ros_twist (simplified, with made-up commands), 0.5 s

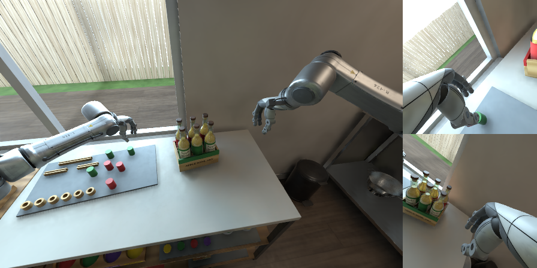R 604 -219 1132, 0 0 -100, 98 18 0, 35, tips 14 25 134, 26 76 136, 7 77 135, -11 44 71. L 743 379 959, 0 0 -100, -99 12 0, 47, tips 13 -19 134, 26 -82 136, 7 -82 135, -11 -43 71. Base. Camera 141 1 1487, 76 1 -65, 1 -100 0

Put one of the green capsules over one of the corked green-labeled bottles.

right_twist: {linear: {x: 0.000, y: 0.000, z: 0.000}, angular: {x: 0.00, y: 0.00, z: 0.00}}
right_gripper: {position: 0.035}
right_thumb: {thumb_x: 0.000, thumb_y: 0.000, thumb_z: 0.000}
right_index: {index_x: 0.000, index_y: 0.000, index_z: 0.000}
right_middle: {middle_x: 0.000, middle_y: 0.000, middle_z: 0.000}
right_ring: {ring_x: 0.000, ring_y: 0.000, ring_z: 0.000}
left_twist: {linear: {x: 0.013, y: 0.062, z: -0.127}, angular: {x: -0.01, y: 0.00, z: 0.05}}
left_gripper: {position: 0.047}
left_thumb: {thumb_x: 0.000, thumb_y: 0.000, thumb_z: 0.000}
left_index: {index_x: 0.000, index_y: 0.000, index_z: 0.000}
left_middle: {middle_x: 0.000, middle_y: 0.000, middle_z: 0.000}
left_ring: {ring_x: 0.000, ring_y: 0.000, ring_z: 0.000}
cmd_vel: {linear: {x: 0.000, y: 0.000}, angular: {z: 0.000}}
